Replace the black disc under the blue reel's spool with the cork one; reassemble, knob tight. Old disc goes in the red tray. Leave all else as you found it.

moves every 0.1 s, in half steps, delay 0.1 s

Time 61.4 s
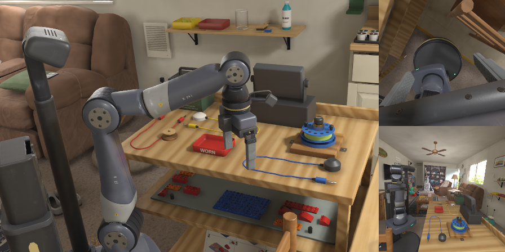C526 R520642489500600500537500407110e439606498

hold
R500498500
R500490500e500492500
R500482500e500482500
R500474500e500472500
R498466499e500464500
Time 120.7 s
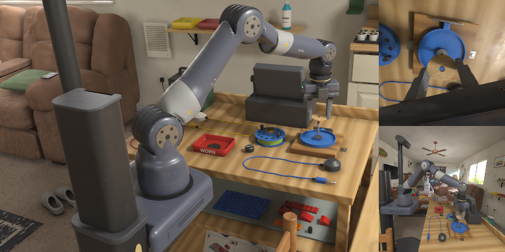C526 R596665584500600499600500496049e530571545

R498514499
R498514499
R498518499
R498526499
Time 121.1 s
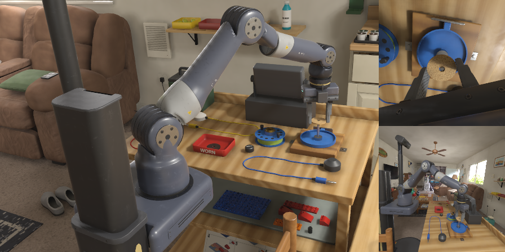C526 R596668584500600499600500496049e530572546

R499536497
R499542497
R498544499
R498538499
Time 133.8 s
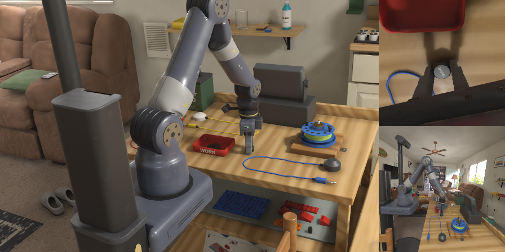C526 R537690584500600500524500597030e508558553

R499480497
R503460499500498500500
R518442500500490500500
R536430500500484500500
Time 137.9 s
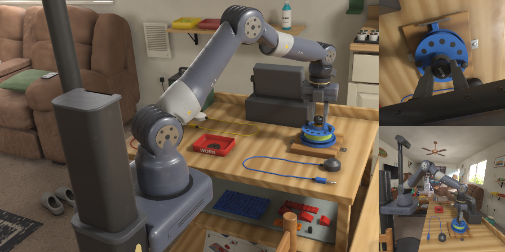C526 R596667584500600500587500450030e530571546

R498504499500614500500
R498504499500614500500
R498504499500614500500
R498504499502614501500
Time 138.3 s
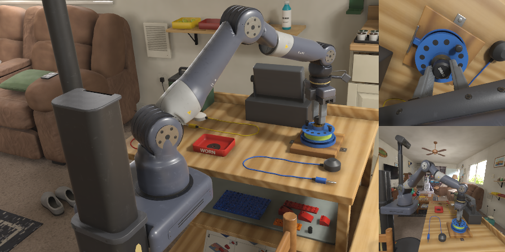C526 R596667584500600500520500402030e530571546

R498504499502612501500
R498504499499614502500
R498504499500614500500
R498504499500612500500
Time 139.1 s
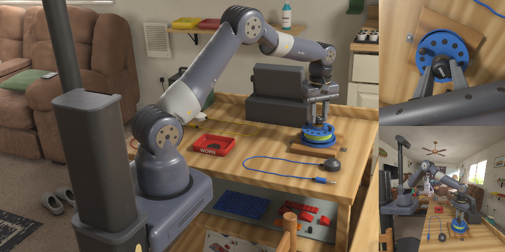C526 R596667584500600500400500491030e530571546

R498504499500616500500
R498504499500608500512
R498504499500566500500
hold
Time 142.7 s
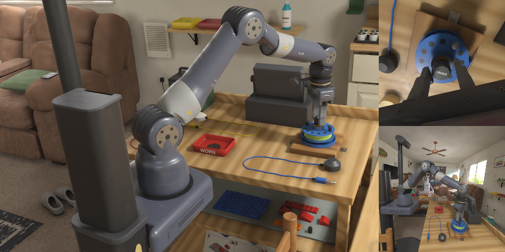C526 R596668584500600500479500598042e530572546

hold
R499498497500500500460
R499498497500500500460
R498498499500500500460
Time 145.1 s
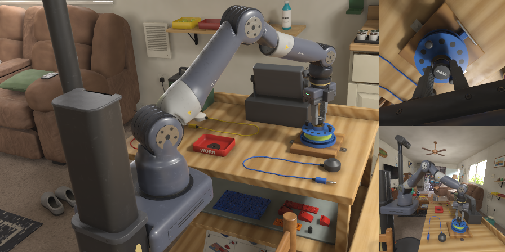C526 R596668584501600500587499549031e530571546

R497498501499612502500
R497498501501612503500
R497498501501614503500
R497498501501614503500
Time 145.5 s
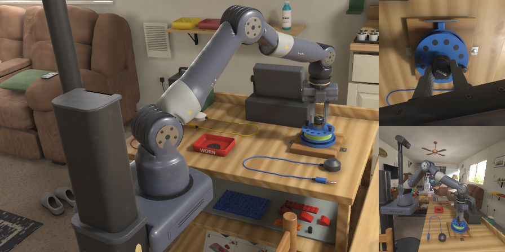C526 R596668584501600500595499469031e530571546

R497498501502610501500
R497498501502612501500
R497498501502614501500
R498498499502612501500
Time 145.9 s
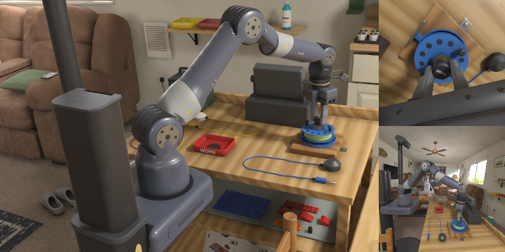C526 R596668584500600499539499408031e530572546

R498498499502610501500
R498498499502612501500
R498498499502612501500
R498498499502612501500
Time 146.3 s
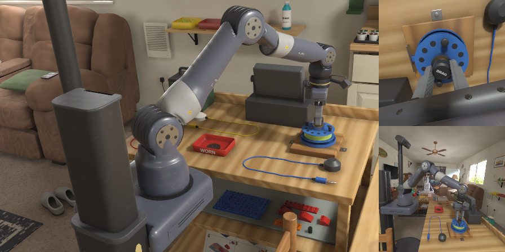C526 R596668584500600499458499409031e530572546

R498498499501612498500
R498498499501612498500
R498498499500612500500
R498498499500612500500
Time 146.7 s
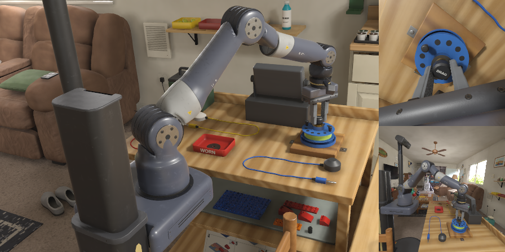C526 R596668584500600500404499470031e530572546

R498498499500610500500
R498498499500612500500
R496498498500606500511
R496498498500566500500
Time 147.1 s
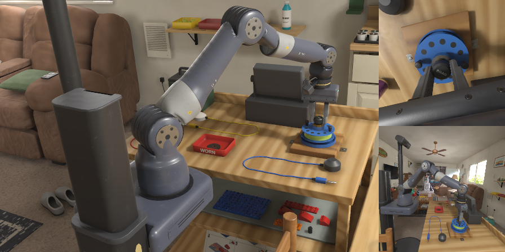C526 R596668584500600500414500550031e530572546

R498498499500522500500
hold
R498500499500492500500
R499498497500454500500
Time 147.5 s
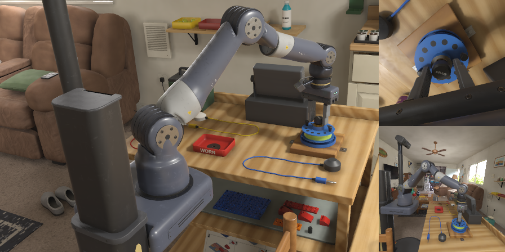C526 R596668584500600500432500574042e530572546

R499498497500412500500
R499498497501392498500
R498498499501388498500
R498498499500388500500
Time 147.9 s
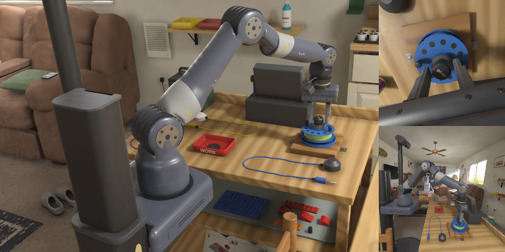C526 R596668584500600500404500528042e530572546

R498498499500388500500
R498498499500388500500
R498498499500388500500
R498500499500386500500
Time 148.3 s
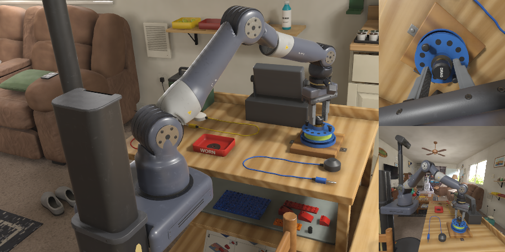C526 R596668584500600500415500448042e530572546

R499500497502386501500
R499498497502390501500
R499498497501390498500
R498498499501388498500
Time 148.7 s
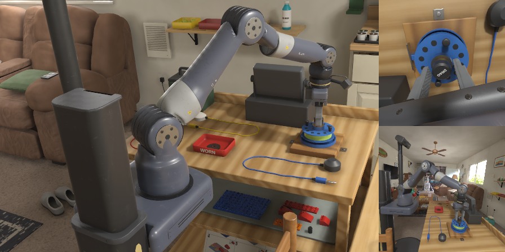C526 R596668584499600500482500402042e530572546

R498498499500388500500
R498498499500390500500
R498498499500388500500
R498498499500388500500
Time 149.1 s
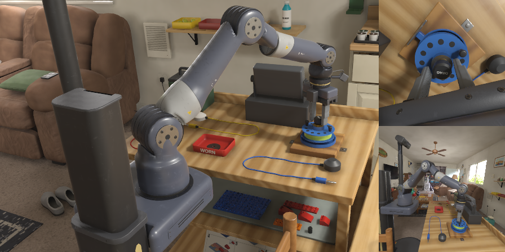C526 R596668584500600500561500421042e530572546

R498498499500388500500
R499498497500388500500
R499498497501388498500
R498500499501388498500
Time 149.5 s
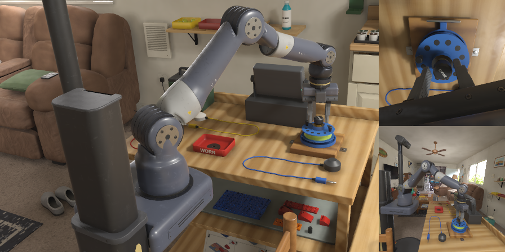C526 R596668584500600500600500492042e530572546

R498498499500388500500
R498498499500388500500
R499498497500388500500
R499498497500390500500
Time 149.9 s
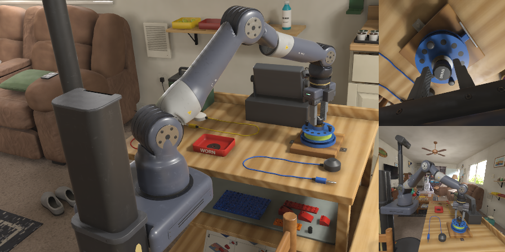C526 R596668584500600500572500569042e530572546

R498498499500388500500
R498498499501388498500
R498498499503394499500
R498498499500432500500
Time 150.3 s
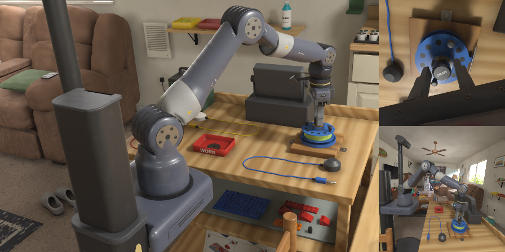C526 R596668584500600500498500600042e530572546

hold
hold
R499500497502500501460
R499500497502500501460
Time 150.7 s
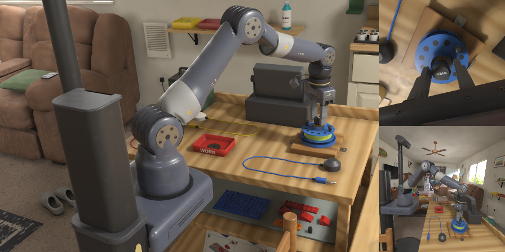C526 R596668584500600500468500595042e530572546

R499498497500500500460
R498498499500500500467
hold
hold
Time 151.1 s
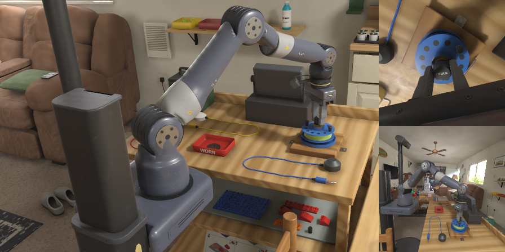C526 R596668584500600500468500595030e530572546

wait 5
R498498499500548500500
R498498499500594500500
R498498499498612499500
R498498499498610499500
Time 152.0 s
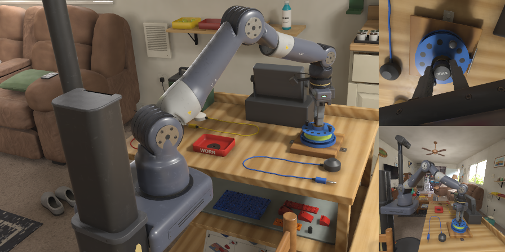C526 R596668584500600500512500599030e530572546

R498498499500614500500
R498498499499612502500
R498498499499612502500
R498498499499612502500
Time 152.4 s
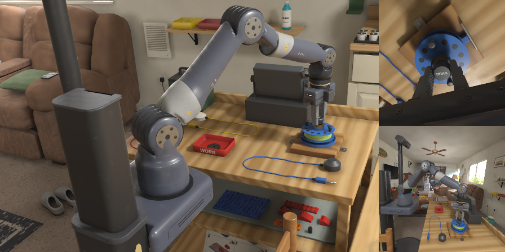C526 R596668584500600500582499557030e530572546

R498498499499610502500
R496498498499614502500
R496498498499614502500
R496498498501612503500
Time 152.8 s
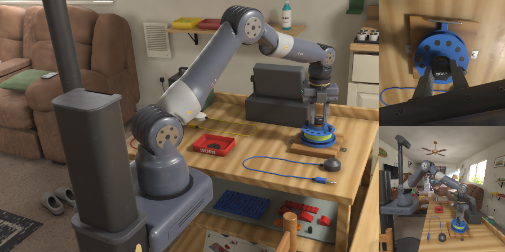C526 R596668584501600500597499478030e530572546

R496498498501612503500
R496498498501612503500
R496498498501610503500
R496498498501614503500
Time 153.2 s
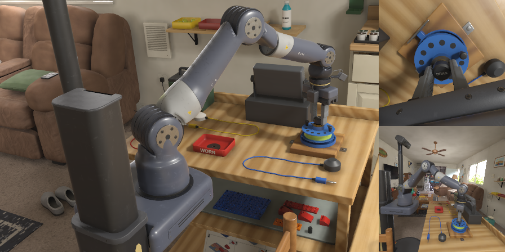C526 R596668584501600499549499413030e530572546

R496498498502612501500
R496498500502612501500
R496498500502612501500
R496498500502614501500
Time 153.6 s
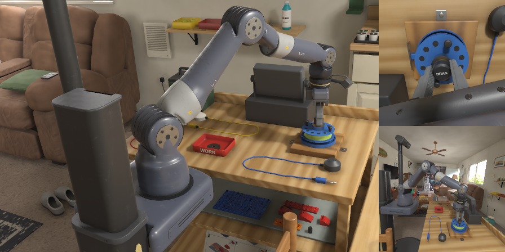C526 R596668584500600499469499405030e530572546

R496498500502612501500
R496498500502612501500
R497498501500612500500
R497498501500614500500
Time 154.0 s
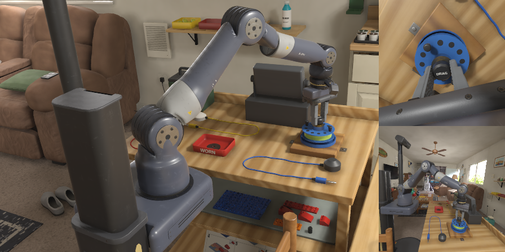C526 R596668584500600499408499460030e530572546

R497498501500612500500
R497498501500612500500
R497498501500612500500
R497498501500604500512
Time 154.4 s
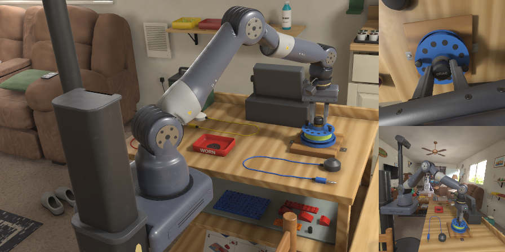C526 R596668584499600500409499542030e531572546

R497498501500564500500
R498498499498524499500
hold
R499498497500492500500
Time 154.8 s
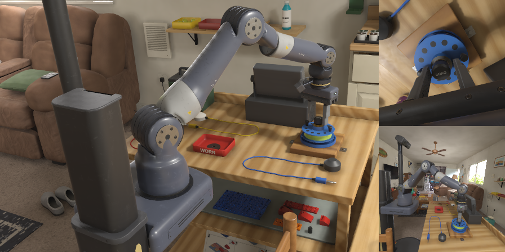C526 R596668584500600500433500574042e530572546

R499498497501452498500
R500498500501412498500
R498498499500392500500
R498498499500388500500
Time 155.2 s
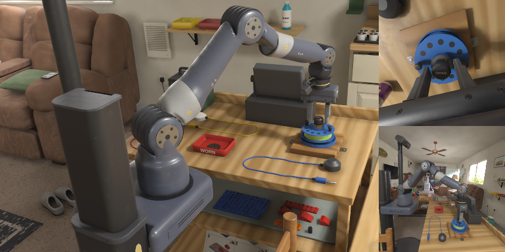C526 R596668584500600500408500538042e530572546

R499498497500388500500
R498498499500388500500
R498498499500390500500
R498498499502386501500
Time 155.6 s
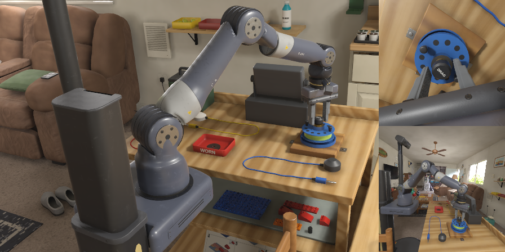C526 R596668584500600500410500457042e530572546

R499498497502388501500
R499500497500390500500
R498500499500388500500
R498498499500396500500
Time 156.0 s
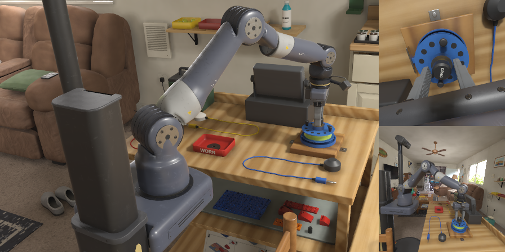C526 R596668584500600500472500404042e530572546

R499498497500434500500
hold
R498498499
R498498499501500498460
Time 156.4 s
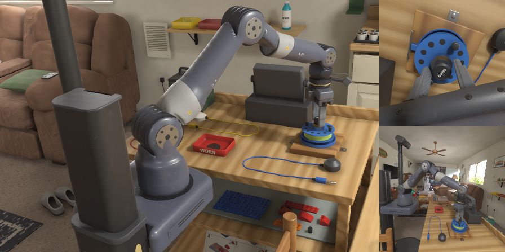C526 R596668584499600500511500401042e530572546

R498498499501500498460
R498498499500500500460
hold
R498498499500508500500
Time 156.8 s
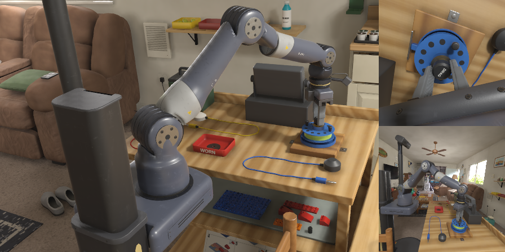C526 R596668584500600500511500401031e530572546

R498498499500546500500
R498498499500588500500
R498498499500610500500
R498498499500610500500
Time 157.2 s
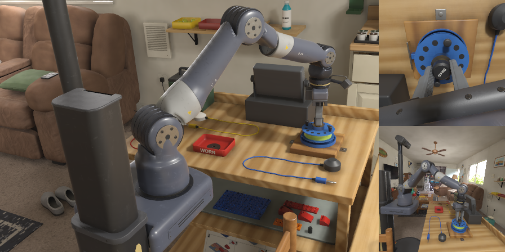C526 R596668584500600500468500405030e530572546

R498498499500612500500
R498498499500612500500
R498498499500612500500
R498498499500612500500
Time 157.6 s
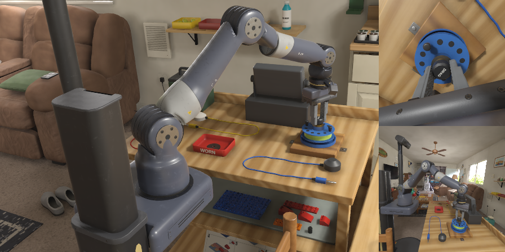C526 R596668584500600500408500460030e530572546

R498498499500614500500
R496498498500614500500
R496498498502612501500
R496498498502610501500
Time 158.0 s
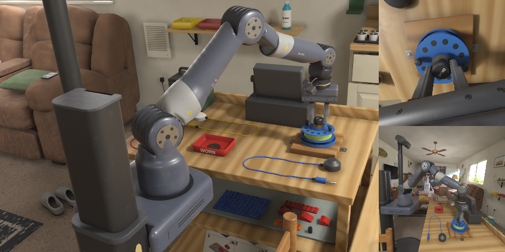C526 R596668584500600500408500540032e530572546

R496498498500570500500
R496498498499528502500
hold
hold
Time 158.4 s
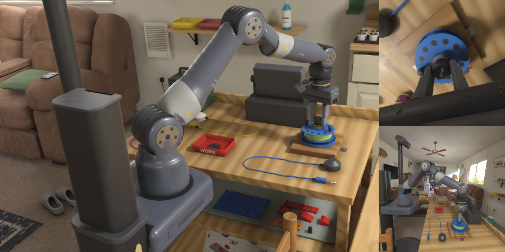C526 R596668584500600500431500573030e530572546

R496498498500504500530
hold
hold
hold
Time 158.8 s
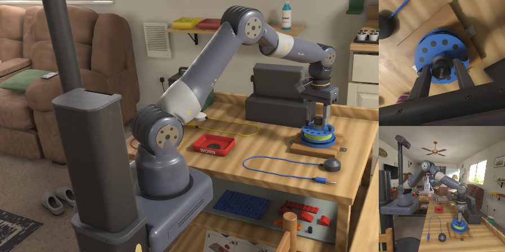C526 R596668584500600500432500574046e530572546

hold
hold
R498488499500500500530
R498466499
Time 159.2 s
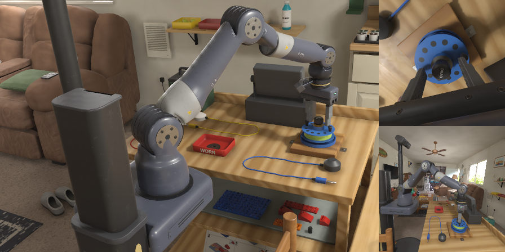C526 R596668584500600500432500574061e530572546

R498442499
R499424497
R501416498
R500416500
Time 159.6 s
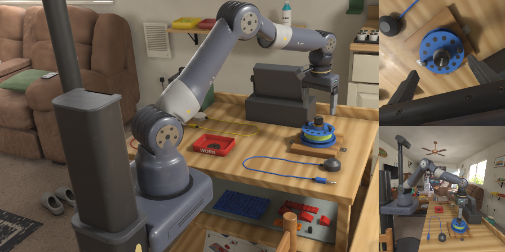C526 R596655584500600500432500574090e527568544

R498428499
R498448499
R499468497
hold
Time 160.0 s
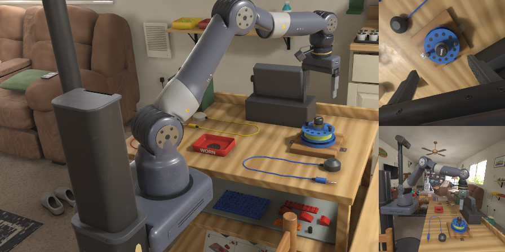C526 R596641584500600500432500574090e525564542

R498496499
hold
hold
hold
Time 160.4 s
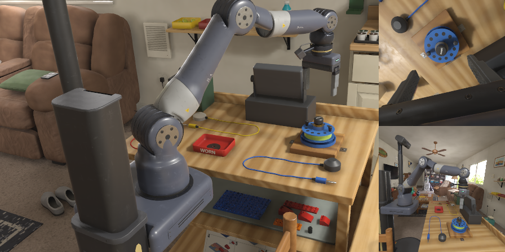C526 R596640584500600500432500574090e524564542

hold
hold
hold
hold
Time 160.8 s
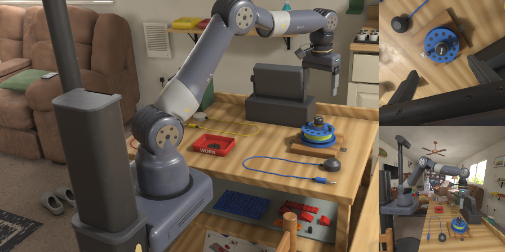C526 R596641584500600500432500574090e524564542

done
